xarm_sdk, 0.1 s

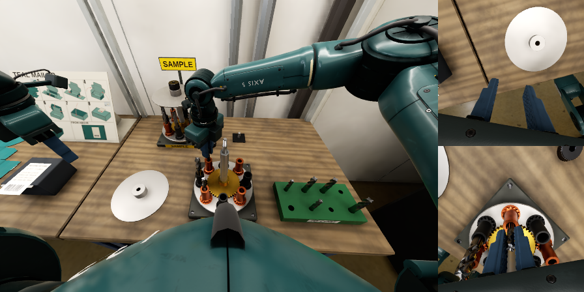R 417 53 139, -1 0 -100, 84 -55 0, 11. L 319 371 230, 0 0 -100, -50 -87 0, 36. Base. Camera 110 3 487, 69 3 -72, 4 -100 0
right.set_servo_cartesian([416.6, 52.6, 138.6, -179.8, 0.3, 56.7])
right.set_gripper_position(88)
left.set_servo_cartesian([319.5, 371.0, 230.4, 179.8, -0.3, -29.9])
left.set_gripper_position(276)
base.move(0.0, 0.0, 0.0)

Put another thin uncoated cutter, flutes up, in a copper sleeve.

right.set_servo_cartesian([416.5, 52.6, 134.6, -179.8, 0.2, 56.7])
right.set_gripper_position(3)
left.set_servo_cartesian([319.6, 371.1, 230.5, 179.8, -0.3, -29.9])
